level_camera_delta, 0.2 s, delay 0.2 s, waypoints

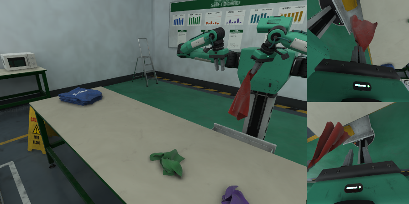R 423 216 1112, 25 97 4, -55 11 83, 30. L 558 202 966, -12 92 37, -95 1 -33, 2. Base. Camera 1459, 0 37 93, 100 0 0

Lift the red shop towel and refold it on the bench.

R470530510504520475500 L504484502485498494498 B500500500
